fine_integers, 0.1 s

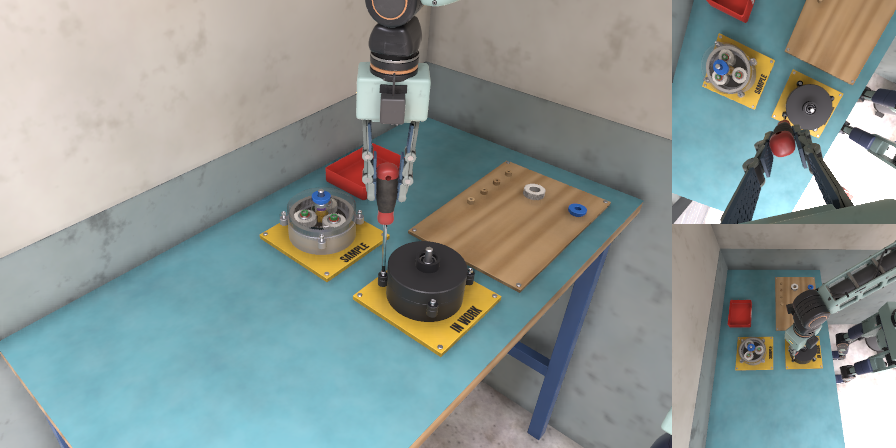R 549 137 1095, 1 0 -100, -76 -65 -1, 31. Base. Camera 83 720 1583, 56 -57 -60, -72 -70 -1
54913,13716,109495,-28467,13219,-111,3148,0,0,0

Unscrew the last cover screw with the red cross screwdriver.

54988,13927,109295,-30854,5667,-95,20,1,2,0
